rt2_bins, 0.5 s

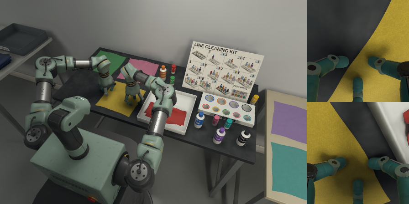R 534 41 16, 0 -7 -100, -90 -44 3, 42, tips 0 -31 146, 24 14 146, -25 15 146. L 549 246 15, 1 7 -100, 83 -56 -3, 37, tips 0 27 145, 23 -13 145, -23 -13 145. Base. Camera -173 -342 946, 61 22 -76, 35 -94 0

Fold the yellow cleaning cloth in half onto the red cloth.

0 128 128 128 128 128 128 172 128 124 130 134 131 130 123 131 130 128 127 128 128 128 128 192 128 128 129 128 128 129 127 127 129 128 128 128
